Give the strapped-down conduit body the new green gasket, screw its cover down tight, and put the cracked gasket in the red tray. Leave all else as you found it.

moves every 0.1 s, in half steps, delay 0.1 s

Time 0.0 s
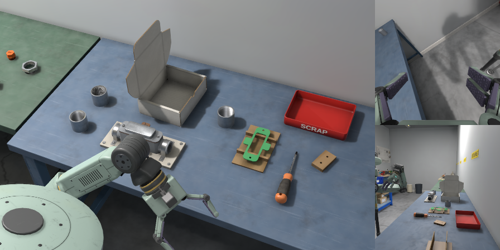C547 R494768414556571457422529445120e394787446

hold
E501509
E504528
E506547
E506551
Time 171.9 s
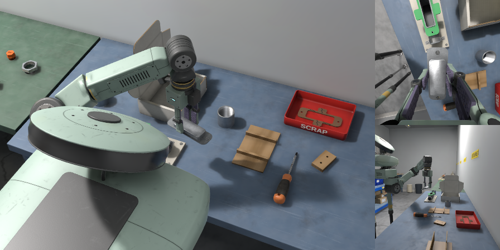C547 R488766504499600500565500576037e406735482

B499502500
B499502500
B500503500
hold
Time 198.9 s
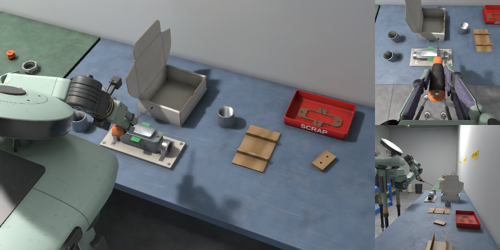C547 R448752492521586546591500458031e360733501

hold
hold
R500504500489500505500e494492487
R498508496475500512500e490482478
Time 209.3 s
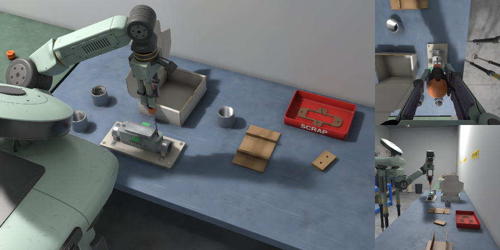C547 R465752516501600501446501416031e384732517

R498506501499616503500e502504504
R499506503499616503500e497500499
R499506503499618503500e496496497
R499506503499616503500e496496497
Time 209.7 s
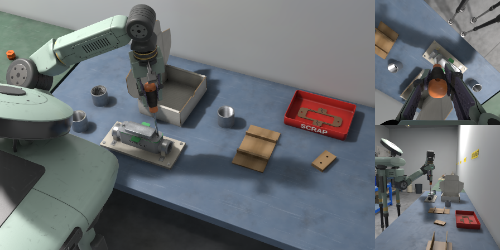C547 R465752517501600500401501487031e384732518

R499506503501618502500e499498498
R499506503501614502500e500500500
R499506503501614502500e507512510
R501506502501608502500e512520516
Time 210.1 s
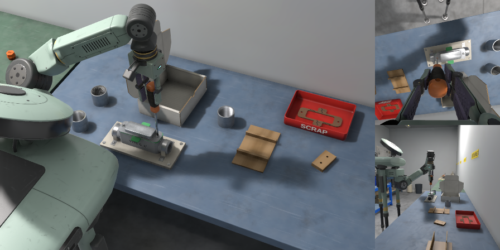C547 R465752517501600500425501567031e384732517

R501506502501570502500
R500506500499526503500
Re497498499
hold
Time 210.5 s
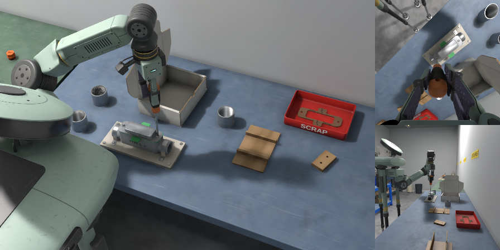C547 R465752517501600500459500591031e386735520

hold
R498500501
R498496501499492503500
R497494499501452502500e485466474
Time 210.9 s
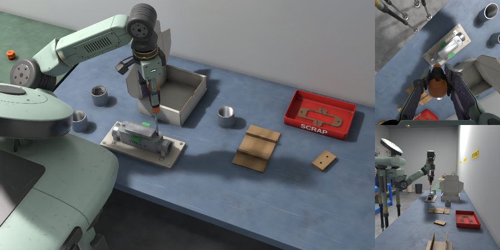C547 R465751517500600500457501590031e386734519

R499496498501410502500
R499498498501392502500
R499500498500390500500e484460466
R499500498500386500500e492482484
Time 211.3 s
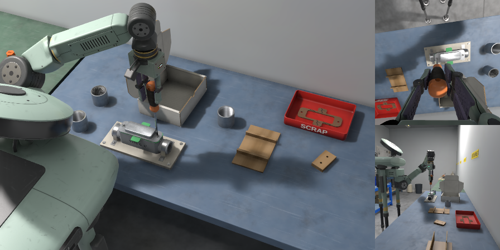C547 R465751517500600500411500545031e382725512

R499498498501388502500e500496496
R501500497500388500500e500500500
R501500497500386500500e502502504
R499500498500388500500e502502504
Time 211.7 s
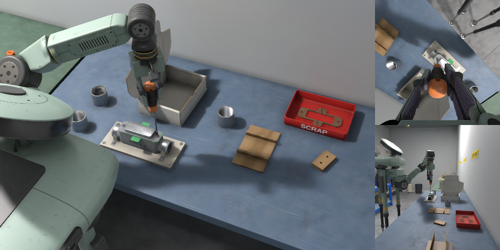C547 R465751516500600500408500461031e381723510

R502500499500388500500e502500499
R502500499498388501500e504502503
R502500499498386501500e504502505
R502500499500388500500e502498499
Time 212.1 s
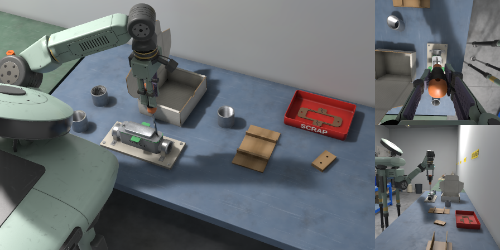C547 R465751516500600500470500405031e381723510

R502500499500386500500e500494496
R503500501498384501500e504502503
R501500502498384501500e504502505
R501500502500384500500e502498499
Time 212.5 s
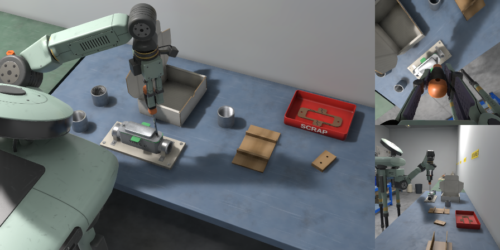C547 R466751516500600500562500421031e382723510

R501500502500386500500e500496496
R501500502500388500500e503500501
R501500502500388500500e502502504
R499500503498386501500e501502502
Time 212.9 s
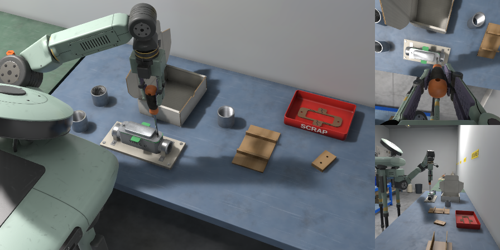C547 R466751517500600500600500496031e381722510

R499500503498392501500e503506505
R500504500501434502500e502508508
R500508500501486502500
R499506498500544500500
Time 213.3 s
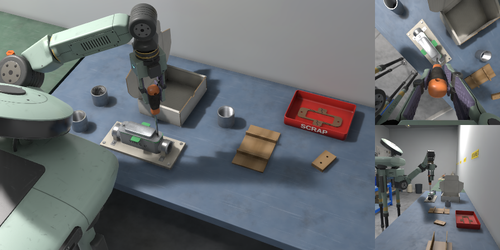C547 R466752517500600500590500544031e382723511

R499506498500590500500e514542533
R502506499498612501500e520546537
R499506498498616501500e514532524
R499506498498616501500e503514510
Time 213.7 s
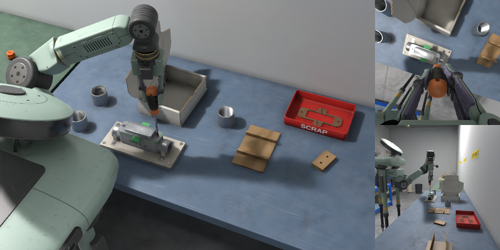C547 R466752517500600501598500481031e385730517

R499506498498618501500e499506503
R499506498498614501500e497502499
R497506499498614501500e497502499
R497506499498618501500e494498496
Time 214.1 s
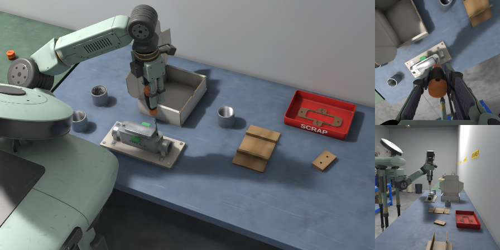C547 R466752516501600501538500408031e385732518

R497506499498616501500e494496496
R497506499499616503500e498500501
R497506499499614503500e502506504
R496506502499616503500e502508504
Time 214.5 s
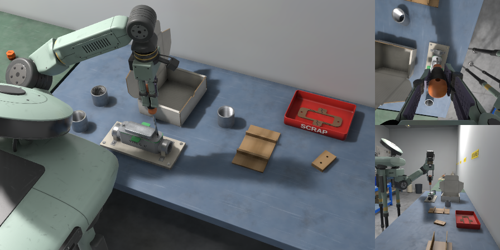C547 R466752516501600501465501406031e384731517

R496506502499618503500e502506504
R496506502499616503500e501502502
R498506501499614503500e499498498
R499506503501614502500e498494496
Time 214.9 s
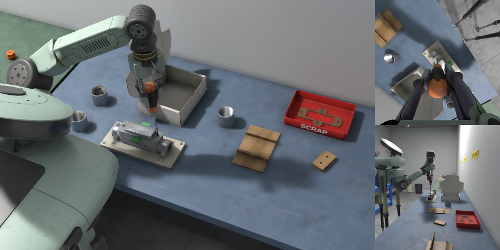C547 R465752516501600500406501467031e384733518

R499506503501616502500e498494496
R499506503501618502500e499498498
R499506503501618502500e500500500
R501506502501614502500e508514512
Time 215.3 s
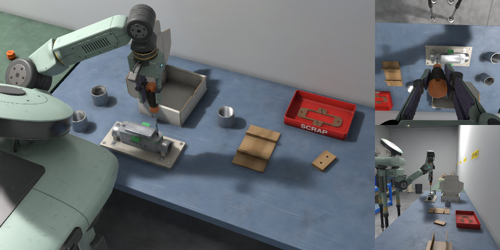C547 R465752517501600500414501550031e384732517

R501506502501606502500e512520516
R501506502501570502500
R499506503500526500500
hold
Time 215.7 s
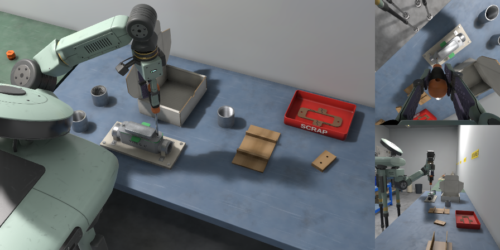C547 R465752517501600500458500591031e386735520

hold
R500500500e499490494
R500496500501494502500e497480488
R500494500501454502500e485464474
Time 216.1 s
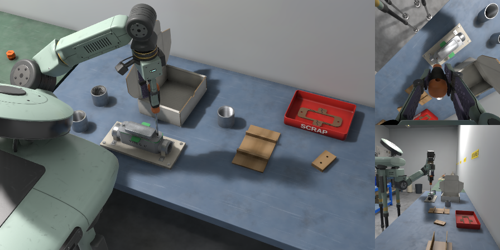C547 R465752517501600500458500591031e386735519

R497496499501410502500
R499498498500390500500
R499500498500386500500e484460466
R499500498501388502500e496484487
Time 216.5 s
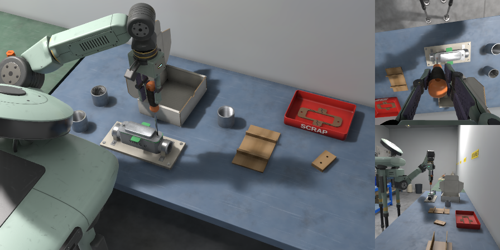C547 R465751517500600500410500544031e381725512

R499500498500388500500e498496496
R499500498500384500500e499498498
R501500497498386501500e502502504
R501500497498386501500e504502505
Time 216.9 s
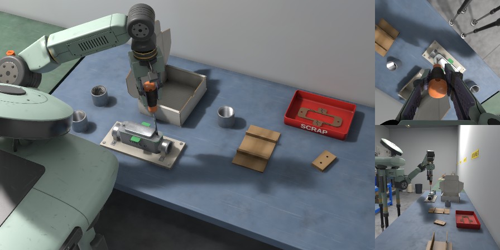C547 R465751516500600500408500461031e380723510

R502500499501388502500e503500501
R502500499501386502500e504504503
R502500499500384500500e504504503
R503500501500386500500e500498500
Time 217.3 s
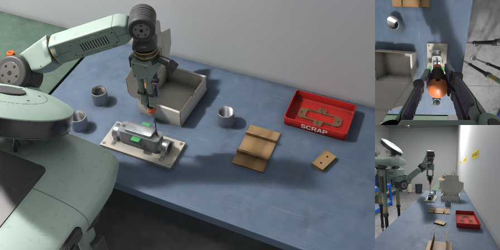C547 R465751516500600500470500405031e381723510

R502500499500386500500e500492496
R502500499500386500500e501500502
R501500502500388500500e502504504
R502500504498388501500e502500499
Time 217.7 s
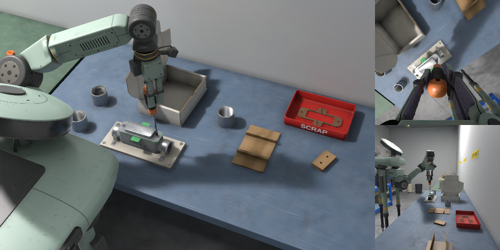C547 R466751516500600500561500421031e381723510

R501498502498384501500e501496497
R500498500500386500500e501500502
R499500503500386500500e500504504
R499502503500388500500e501502502
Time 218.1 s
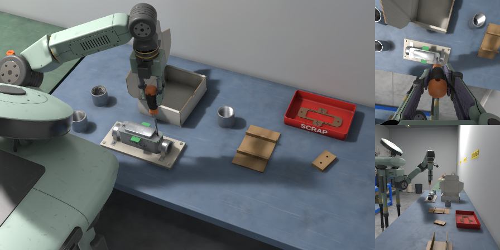C547 R466751517500600500599500485031e382722510

R501500502501392502500e502504504
R500504500501432502500e503508505
R500508500500484500500
R500508500498544501500
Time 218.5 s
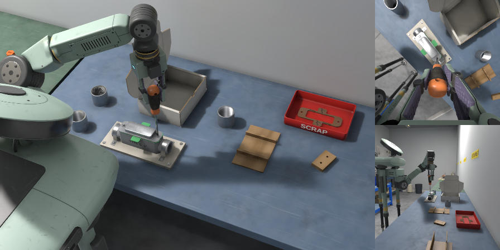C547 R466752517500600501589500545031e382724511

R501506497498592501500e514538533
R501506497498612501500
R499506498498614501500e512534525
R499506498497616499500e502514508
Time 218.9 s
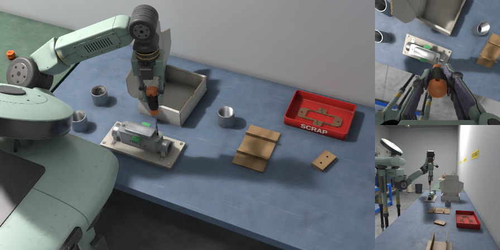C547 R466752517500600501598500481031e385731517

R497506499498618501500e496502500
R499506498498618501500e494498496
R497506499498616501500e496496495
R497506499498616501500e497500499
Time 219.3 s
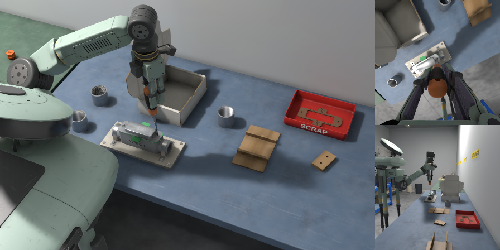C547 R466752516501600501548500412031e385732518

R497506499498614501500e498502501
R497506499499616503500e501504502
R497506499499616503500e502506504
R498506501499616503500e502506504
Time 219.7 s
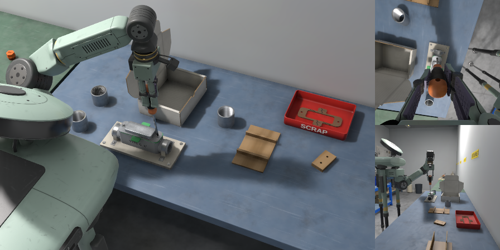C547 R466752516501600501465501406031e384732517

R496506502499616503500e502504504
R496506502499618503500e497500499
R498506501499618503500e496496497
R499506503499616503500e499496498
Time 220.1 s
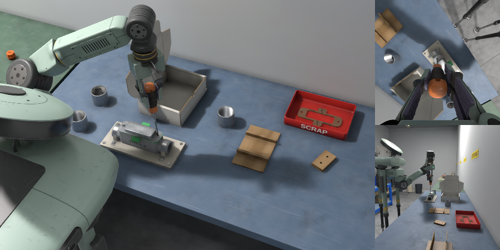C547 R465752516501600500403501476031e384732517

R499506503499618503500e500498500
R499506503501614502500e500500500
R499506503501616502500e500502500
R501506502501616502500e508514512
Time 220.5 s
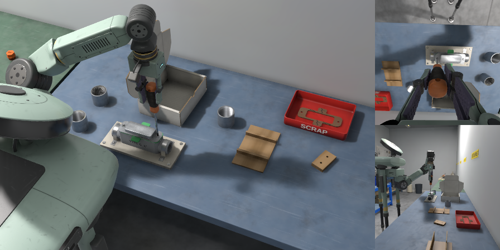C547 R465752517501600500413501550031e384732517

R501506502501608502500e512520516
R501506502501568502500
R498506501500528500500
Re497500499
